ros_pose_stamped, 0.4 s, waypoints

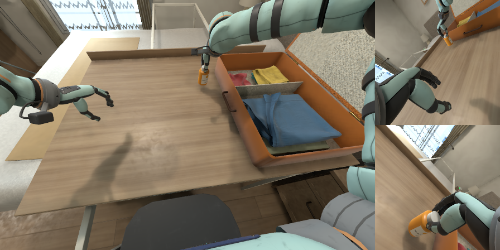R 660 -168 117, 9 -1 -100, 99 -9 9, 21, tips 13 21 104, 19 55 105, 4 55 105. L 454 201 124, 1 -17 -99, -85 52 -10, 44, tips 12 -11 105, 18 -67 105, 4 -68 105. Base. Head -9 46. Camera 170 -11 430, 54 -10 -84, -15 -99 3
right_pose: {position: {x: 0.6598, y: -0.1685, z: 0.1173}, orientation: {x: 0.737, y: 0.674, z: 0.030, w: 0.031}}
right_gripper: {position: 0.0212}
right_thumb: {thumb_x: 0.0131, thumb_y: 0.0213, thumb_z: 0.1043}
right_index: {index_x: 0.0185, index_y: 0.0549, index_z: 0.1050}
right_middle: {middle_x: 0.0035, middle_y: 0.0552, middle_z: 0.1051}
left_pose: {position: {x: 0.4539, y: 0.2009, z: 0.1238}, orientation: {x: 0.482, y: -0.872, z: 0.078, w: 0.036}}
left_gripper: {position: 0.0440}
left_thumb: {thumb_x: 0.0122, thumb_y: -0.0108, thumb_z: 0.1047}
left_index: {index_x: 0.0176, index_y: -0.0672, index_z: 0.1052}
left_middle: {middle_x: 0.0036, middle_y: -0.0677, middle_z: 0.1053}
base: {forward: 0.0000, left: 0.0000, turn_left: 0.000}
head: {pan: -0.149, tilt: 0.798}

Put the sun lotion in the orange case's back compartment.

right_pose: {position: {x: 0.6678, y: -0.1839, z: 0.1740}, orientation: {x: 0.737, y: 0.674, z: 0.030, w: 0.031}}
right_gripper: {position: 0.0062}
right_thumb: {thumb_x: 0.0141, thumb_y: 0.0346, thumb_z: 0.1006}
right_index: {index_x: 0.0178, index_y: 0.0462, index_z: 0.1022}
right_middle: {middle_x: 0.0038, middle_y: 0.0505, middle_z: 0.1033}
left_pose: {position: {x: 0.4538, y: 0.2010, z: 0.1238}, orientation: {x: 0.482, y: -0.872, z: 0.078, w: 0.036}}
left_gripper: {position: 0.0438}
left_thumb: {thumb_x: 0.0123, thumb_y: -0.0106, thumb_z: 0.1047}
left_middle: {middle_x: 0.0037, middle_y: -0.0680, middle_z: 0.1052}
base: {forward: -0.0001, left: 0.0000, turn_left: 0.000}
